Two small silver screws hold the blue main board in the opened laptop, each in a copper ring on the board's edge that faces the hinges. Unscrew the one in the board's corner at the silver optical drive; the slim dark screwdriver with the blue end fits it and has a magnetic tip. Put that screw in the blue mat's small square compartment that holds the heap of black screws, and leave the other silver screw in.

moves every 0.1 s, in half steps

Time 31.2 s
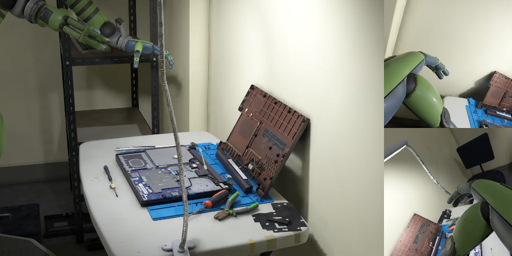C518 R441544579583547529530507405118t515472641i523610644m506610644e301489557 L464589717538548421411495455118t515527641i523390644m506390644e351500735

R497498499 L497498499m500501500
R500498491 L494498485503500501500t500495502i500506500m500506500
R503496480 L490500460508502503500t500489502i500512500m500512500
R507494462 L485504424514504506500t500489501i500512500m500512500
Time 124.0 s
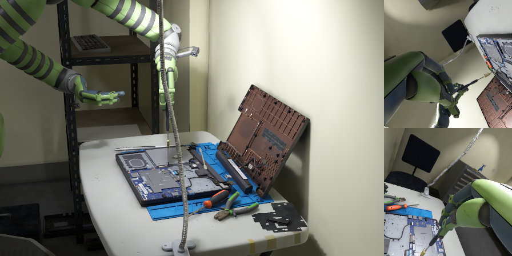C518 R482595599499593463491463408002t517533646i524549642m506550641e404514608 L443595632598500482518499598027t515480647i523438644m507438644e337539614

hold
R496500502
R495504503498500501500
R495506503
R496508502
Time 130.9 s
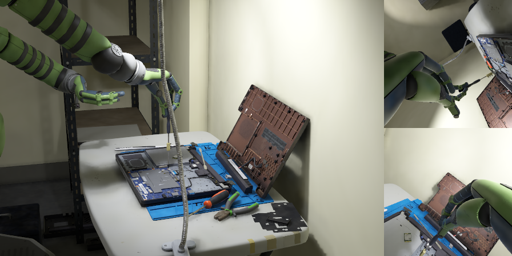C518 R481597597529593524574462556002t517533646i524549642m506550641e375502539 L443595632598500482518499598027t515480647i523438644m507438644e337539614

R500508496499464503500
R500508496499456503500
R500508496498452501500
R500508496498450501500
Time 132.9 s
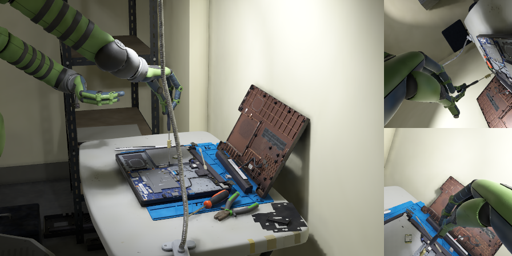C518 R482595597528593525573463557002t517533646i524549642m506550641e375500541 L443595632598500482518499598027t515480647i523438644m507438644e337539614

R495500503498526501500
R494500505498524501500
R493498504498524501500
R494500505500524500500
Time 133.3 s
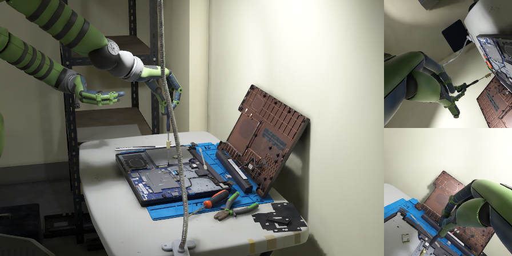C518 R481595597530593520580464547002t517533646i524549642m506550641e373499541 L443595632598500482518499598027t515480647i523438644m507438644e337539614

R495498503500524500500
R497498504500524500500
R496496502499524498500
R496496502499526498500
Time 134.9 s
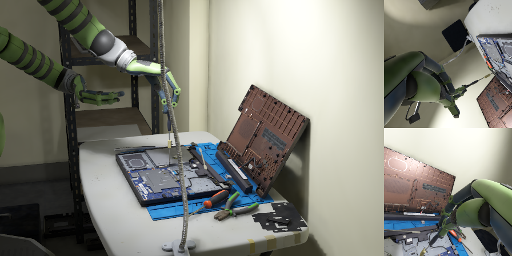C518 R482595598536593492588463470002t517533646i524549642m506550641e376490573 L443595632598500482518499598027t515480647i523438644m507438644e337539614

R502498512498614501500
R500498513498618501500
R503500514498622501500
R505500513498622501500
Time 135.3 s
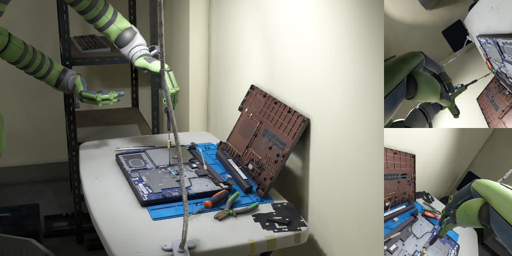C518 R482594598524593472554464424002t517533646i524549642m506550641e387496591 L443595632598500482518499598027t515480647i523438644m507438644e337539614

R508500511498624501500
R507500510498618501500e597608596
R506500508500586500500
R501500506500548500500
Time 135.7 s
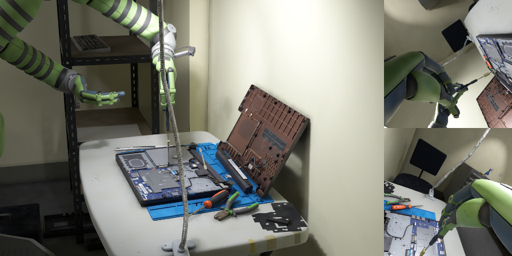C518 R482595599500593464495464407002t517533646i524549642m506550641e402511607 L443595632598500482518499598027t515480647i523438644m507438644e337539614

hold
hold
R500498500
hold
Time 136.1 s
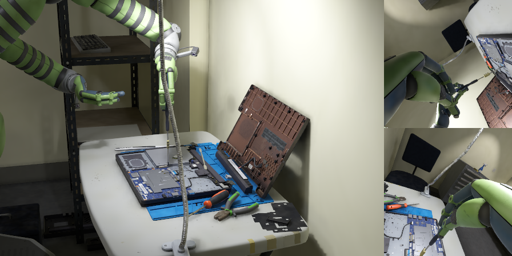C518 R482595599499593464491464407002t517533646i524549642m506550641e404513608 L443595632598500482518499598027t515480647i523438644m507438644e337539614

R500500500
R500504500501500502500
R500508500
R498508501
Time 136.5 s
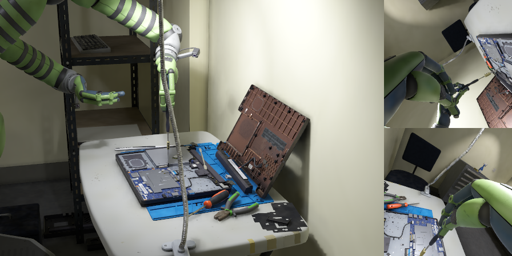C518 R482596599498593464492464407002t517533646i524549642m506550641e404514608 L443595632598500482518499598027t515480647i523438644m507438644e337539614

R498508501
R496508502
R496508502
R496508502
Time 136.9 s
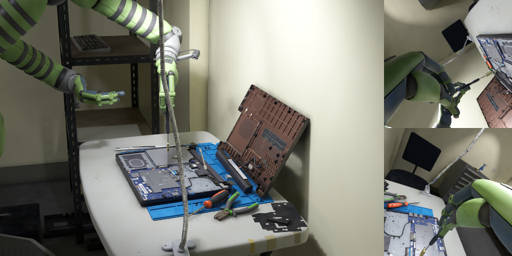C518 R482597599498593464491464407002t517533646i524549642m506550641e405514608 L443595632598500482518499598027t515480647i523438644m507438644e337539614

R496510502500492500500
R496510500500476500500
R494508501500462500500
R491508500500452500500
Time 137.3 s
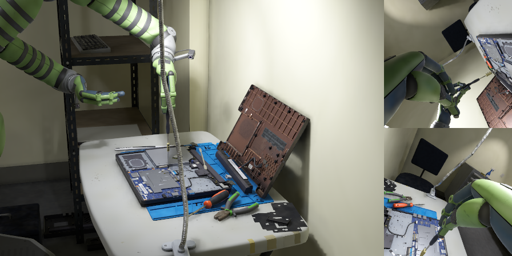C518 R482597599503593464503464407001t517533646i524549642m506550641e403512607 L443595632598500482518499598027t515480647i523438644m507438644e337539614

R491508500500450500500
R491508500501448502500
R491508500501448502500
R490508498501448502500
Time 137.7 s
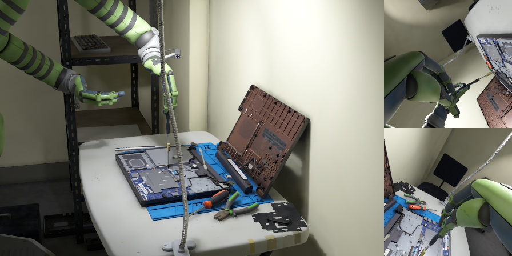C518 R482597599512593466529464411001t517533646i524549642m506550641e396504602 L443595632598500482518499598027t515480647i523438644m507438644e337539614

R490508498500448500500
R490508498500448500500
R490508498500446500500
R492508497501446502500
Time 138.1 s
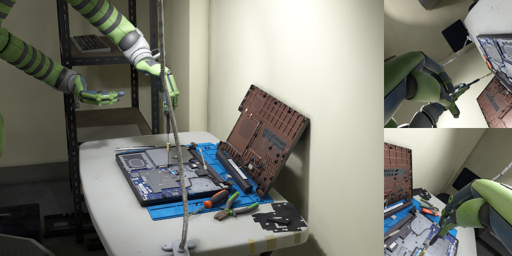C518 R482597599522593471552463423001t517533646i524549642m506550641e390498595 L443595632598500482518499598027t515480647i523438644m507438644e337539614

R492508497501446502500
R493508495501448502500
R491508496500448500500
R493508495500448500500
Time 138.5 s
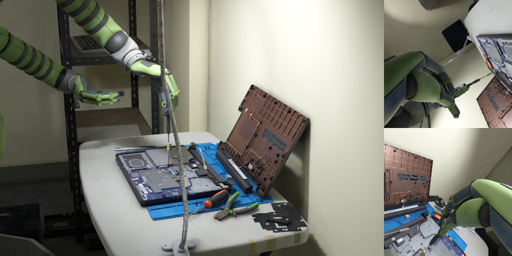C518 R481597598529593478572464441001t517533646i524549642m506550641e384494587 L443595632598500482518499598027t515480647i523438644m507438644e337539614

R493508495500448500500
R493508495501448502500
R493508495501448502500
R493508495501448502500
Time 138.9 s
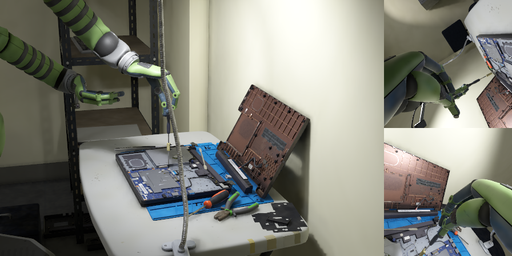C518 R481597598534593487586464463001t517533646i524549642m506550641e379491578 L443595632598500482518499598027t515480647i523438644m507438644e337539614

R495508494500448500500
R495508494500446500500
R495508494500446500500
R495508494501446502500
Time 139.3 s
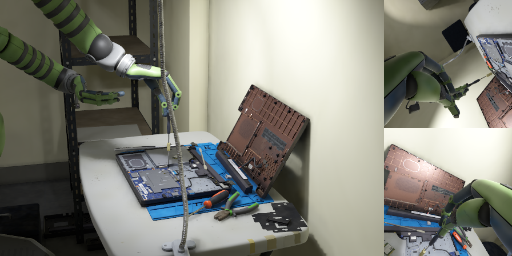C518 R481597598537593497592463489001t517533646i524549642m506550641e375490570 L443595632598500482518499598027t515480647i523438644m507438644e337539614

R495508494501448502500
R495508496501448502500
R495508496500450500500
R495508496500452500500
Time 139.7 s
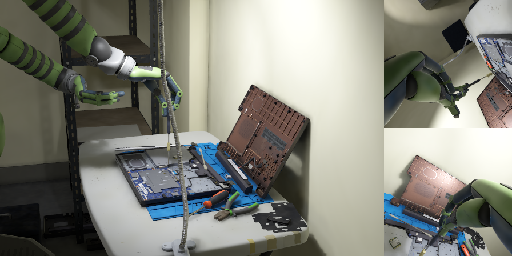C518 R481597598536593507592463515002t517533646i524549642m506550641e373491562 L443595632598500482518499598027t515480647i523438644m507438644e337539614

R495508496498456501500
R495508496499460503500
R497508495499464503500
R497510495501466502500
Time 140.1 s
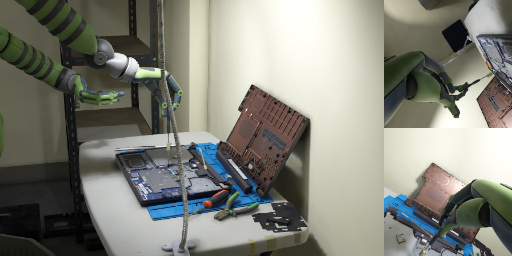C518 R481597597533593514587464534001t517533646i524549642m506550641e373494553 L443595632598500482518499598027t515480647i523438644m507438644e337539614

R498510496501470502500
R498510496500474500500
R498510496500476500500
R498508496500478500500e511536443
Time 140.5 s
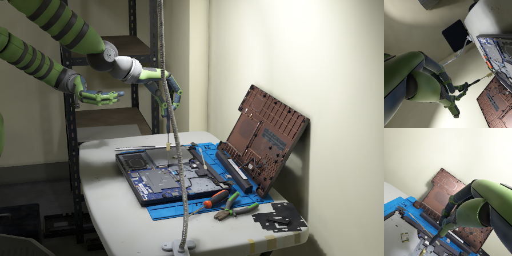C518 R481597597531593519581463547001t517533646i524549642m506550641e374498544 L443595632598500482518499598027t515480647i523438644m507438644e337539614

R500508496501478502500e512538444
R500508496500478500500
R500508496500476500500
R501508497498474501500
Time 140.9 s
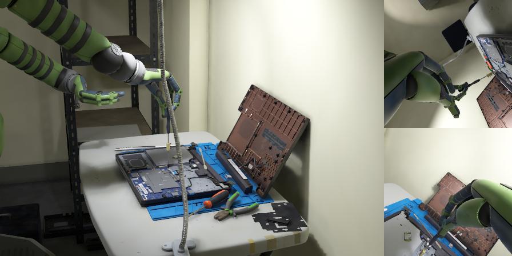C518 R481597597529593523574463556001t517533646i524549642m506550641e375502538 L443595632598500482518499598027t515480647i523438644m507438644e337539614

R499508498498474501500
R501508497499468503500
R501508497499460503500
R501508497499452503500
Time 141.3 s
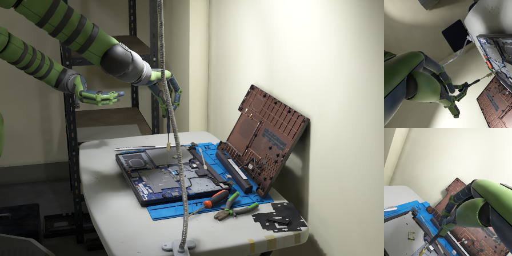C518 R482597597524593528563463568001t517533646i524549642m506550641e378503539 L443595632598500482518499598027t515480647i523438644m507438644e337539614

R500508496498450501500
R498508496498460501500
hold
R497508499
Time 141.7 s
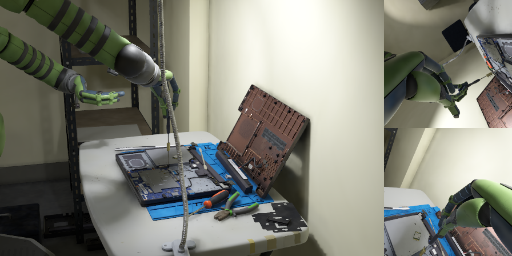C518 R482597596518593532548464580001t517533646i524549642m506550641e383506539 L443595632598500482518499598027t515480647i523438644m507438644e337539614

hold
hold
R498504501
R498500501
R498494501
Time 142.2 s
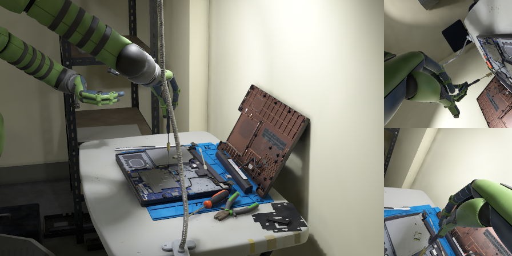C518 R482597596517593532548464580001t517533646i524549642m506550641e383506539 L443595632598500482518499598027t515480647i523438644m507438644e337539614

R496490502500504500500
R495488503500522500500
R494486505502546499500
R492488506501564497500
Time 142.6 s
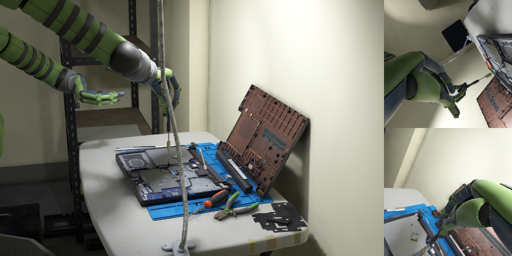C518 R482595597522593530558463572001t517533647i524549642m506550641e380504540 L443595632598500482518499598027t515480647i523438644m507438644e337539614

R491494505499560498500e455478492
R490498503498546501500e468490487
R492500502498532501500e482498487
R495498503500526500500e487498493
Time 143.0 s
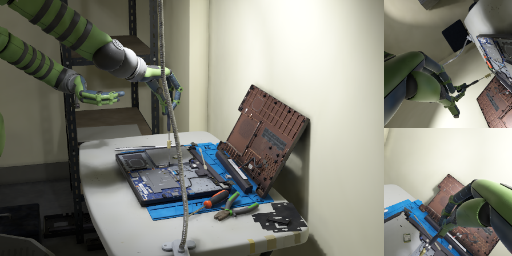C518 R482595597529593523575463555001t517533647i524548642m506550641e374501539 L443595632598500482518499598027t515480647i523438644m507438644e337539614

R494500505498522501500
R493500504498522501500
R494500505498522501500
R496496505500522500500
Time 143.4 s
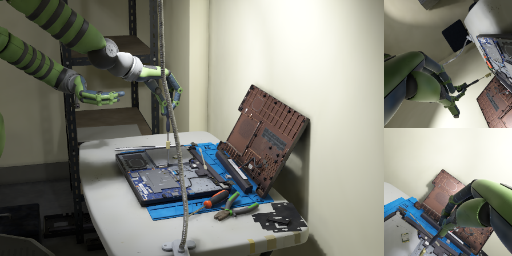C518 R481596597531593519581464546002t517533647i524548642m506550641e373498543 L443595632598500482518499598027t515480647i523438644m507438644e337539614

R496496502500522500500
R498496501500524500500
R498496501499524498500e494480541
R497496504499528498500
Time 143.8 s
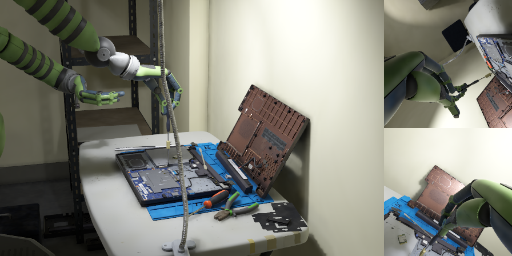C518 R481596597532593516586464537002t517533647i524548642m506550641e372494551 L443595632598500482518499598027t515480647i523438644m507438644e337539614

R496494502499530498500
R497496504500534500500
R497496504500536500500
R496498505500536500500
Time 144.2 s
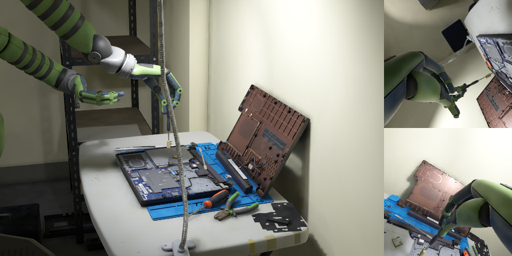C518 R481595598535593509591464519002t517533647i524548642m506550641e371491558 L443595632598500482518499598027t515480647i523438644m507438644e337539614

R496498505498536501500
R496498505498538501500e507494535
R498498505498548501500
R498498505500560500500
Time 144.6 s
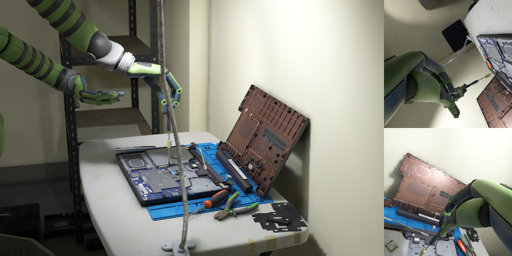C518 R481595598536593501593464498002t517533647i524548642m506550641e372490564 L443595632598500482518499598027t515480647i523438644m507438644e337539614

R497498508500568500500
R497498508498582501500
R498498510498596501500
R502498512498610501500
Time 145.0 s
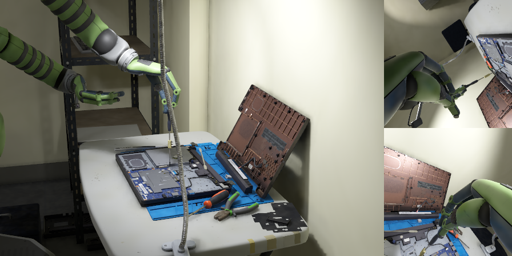C518 R482595597533593485583464457002t517533646i524548642m506550641e377491575 L443595632598500482518499598027t515480647i523438644m507438644e337539614

R501500515498618501500
R503500514498622501500
R505500513498622501500
R506500512498622501500
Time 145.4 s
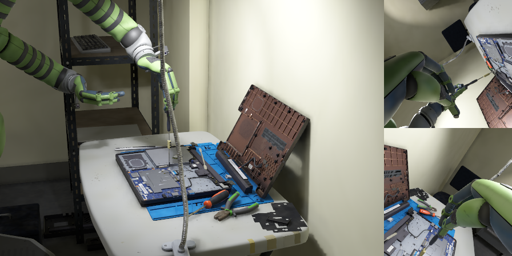C518 R482595598517593468539464415002t517533646i524548642m506550641e390498594 L443595632598500482518499598027t515480647i523438644m507438644e337539614

R507500510498622501500
R506500508500600500500
R504500507500564500500
hold
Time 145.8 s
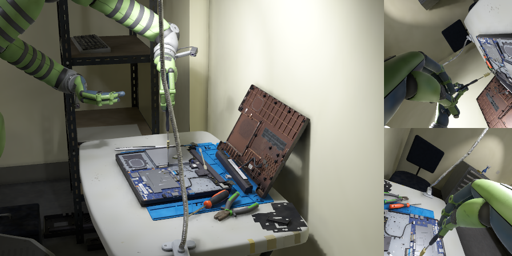C518 R482595599499593464493464407002t517533646i524548642m506550641e404512606 L443595632598500482518499598027t515480647i523438644m507438644e337539614

hold
hold
hold
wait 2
R498502501
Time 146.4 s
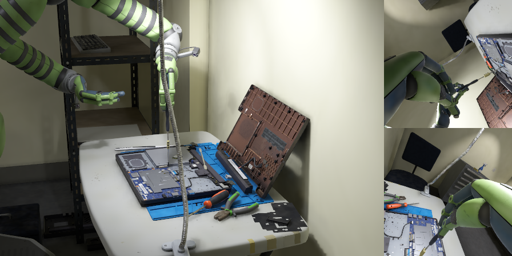C518 R482595599498593464491464407002t517533646i524548642m506550641e405514607 L443595632598500482518499598027t515480647i523438644m507438644e337539614

R498504501
R498508501501500502500
R498508501
R498508501
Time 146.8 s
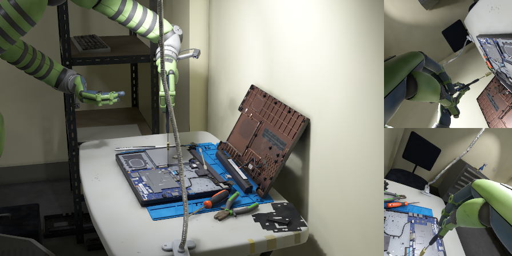C518 R482596599497593464492464407002t517533646i524548642m506550641e405514607 L443595632598500482518499598027t515480647i523438644m507438644e337539614

R498508501
R498508501
R496510502500498500500
R496510502500484500500
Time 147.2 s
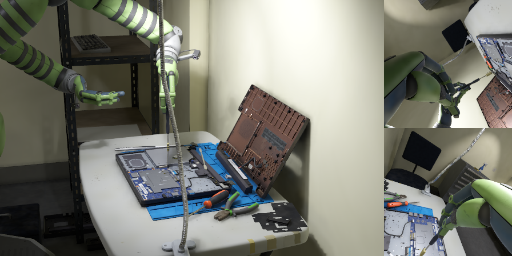C518 R482597599497593464492464407001t517533646i524548642m506550641e406515607 L443595632598500482518499598027t515480647i523438644m507438644e337539614

R494510501500468500500
R492510502500456500500
R489510501500450500500
R489508501500448500500
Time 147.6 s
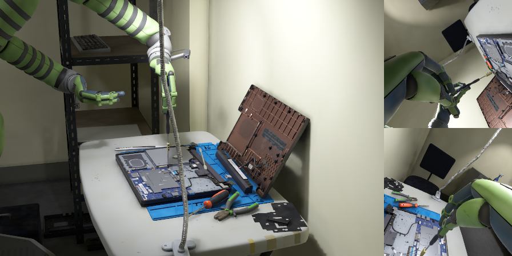C518 R482597599506593464513464408001t517533646i524548642m506550641e401509604 L443595632598500482518499598027t515480647i523438644m507438644e337539614

R491508500500448500500
R490510498500448500500
R492510497500448500500
R490508498501446502500
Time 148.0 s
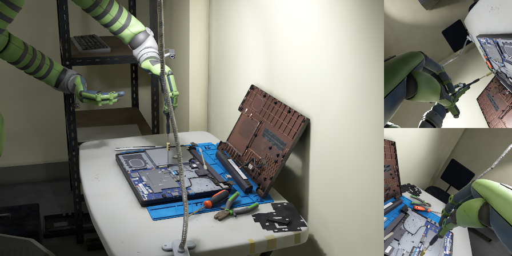C518 R482597599516593467538464415001t517533646i524548642m506550641e395502598 L443595632598500482518499598027t515480647i523438644m507438644e337539614

R490508498501446502500
R490508498501446502500
R492510497500448500500
R492508497500448500500
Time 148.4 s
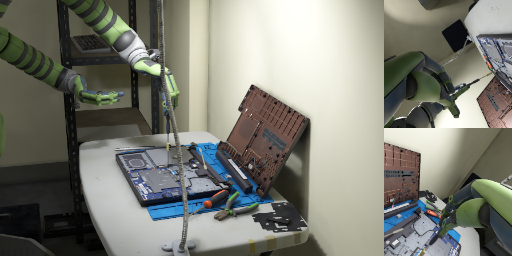C518 R482597599524593473561464429001t517533646i524548642m506550641e388497591 L443595632598500482518499598027t515480647i523438644m507438644e337539614

R492510497500448500500
R491510496501448502500
R493510495501448502500
R492508493501448502500
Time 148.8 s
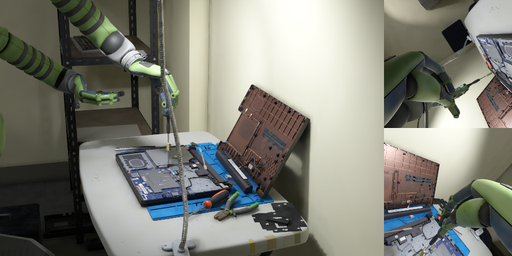C518 R481597598531593481578464449001t517533646i524548642m506550641e383493583 L443595632598500482518499598027t515480647i523438644m507438644e337539614

R492508493500446500500
R493508495500446500500
R495508494500448500500
R495508496501448502500
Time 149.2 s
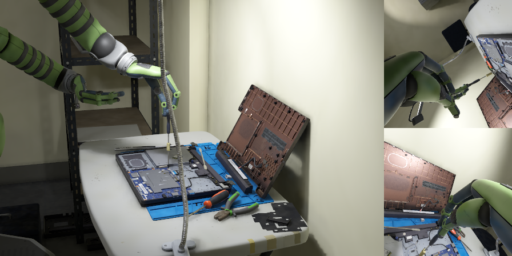C518 R481597598535593490589463473001t517533646i524548642m506550641e378491574 L443595632598500482518499598027t515480647i523438644m507438644e337539614

R495508494501448502500
R495508494501446502500
R493510495500446500500
R494508497500446500500
